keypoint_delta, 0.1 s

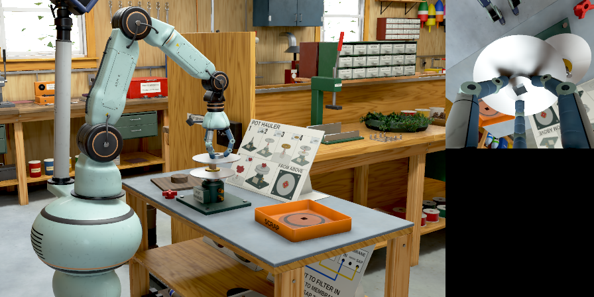R -26 399 1864, 1 100 -1, 42 0 91, 45, tips 0 -30 146, 26 15 146, -27 16 146. Base. Camera 615, 0 20 98, 100 1 0

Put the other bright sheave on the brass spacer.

R491498548507500516494500490t500527487i467481479m534481479 B500500500
